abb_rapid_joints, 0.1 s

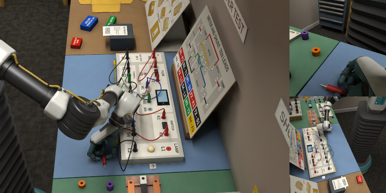R joints -28 64 93 87 -105 -106, 70 -504 -1, -48 -21 -85, -45 89 3, 8, tips 17 31 106, 18 63 108, 7 43 74, -10 40 66, -21 39 60. Torso joints 462. Base. Camera -709 -829 1131, 70 17 -69, 26 -96 3
MoveAbsJ [-28.5,63.6,93.3,86.7,-105.0,-105.6], vmax, fine, tool0;
g_MoveTo 7.7;
Set_thumb [17.1,30.7,105.9];
Set_index [17.7,63.4,107.6];
Set_middle [6.6,43.3,73.7];
Set_ring [-10.0,40.0,66.2];
Set_little [-21.2,38.7,60.1];
Set_torso [461.9];
Set_base [0.0,0.0,0.0];

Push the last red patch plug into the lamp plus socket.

MoveAbsJ [-27.2,61.9,92.4,84.8,-106.2,-106.1], vmax, fine, tool0;
g_MoveTo 7.8;
Set_thumb [17.6,30.3,106.0];
Set_index [17.2,63.9,107.5];
Set_middle [6.6,43.4,73.9];
Set_ring [-10.1,39.9,66.2];
Set_little [-20.9,38.7,60.1];
